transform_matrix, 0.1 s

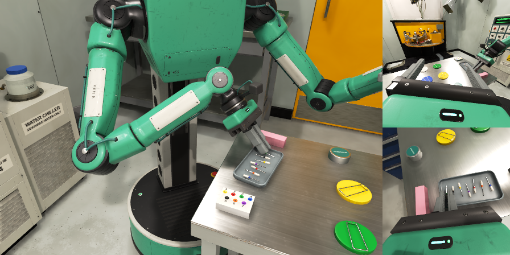R 489 44 871, 57 39 -72, 56 -83 0, 8. L 601 335 1061, 30 -95 -7, -94 -28 -20, 110. Camera 984 -355 1295, -80 31 -51, 37 93 0
right matrix: 0.593 0.565 0.574 0.489 0.405 -0.825 0.394 0.044 0.696 -0.001 -0.718 0.871; gripper: 0.008
left matrix: -0.169 -0.938 0.302 0.601 -0.125 -0.283 -0.951 0.335 0.978 -0.199 -0.070 1.061; gripper: 0.110

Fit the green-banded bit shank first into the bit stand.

right matrix: 0.593 0.565 0.574 0.489 0.405 -0.825 0.394 0.044 0.696 -0.001 -0.718 0.870; gripper: 0.009
left matrix: -0.170 -0.938 0.302 0.601 -0.126 -0.283 -0.951 0.335 0.977 -0.200 -0.070 1.061
